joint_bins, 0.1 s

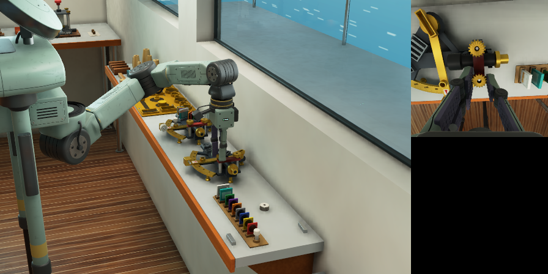R joints -32 107 71 103 69 104 112, 644 -178 92, 0 0 -100, -16 -99 0, 23. Torso joints 586. Base. Camera -28 -1547 776, 38 84 -38, 91 -41 1

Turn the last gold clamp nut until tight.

129 126 127 128 130 130 165 28 128 128 128 128
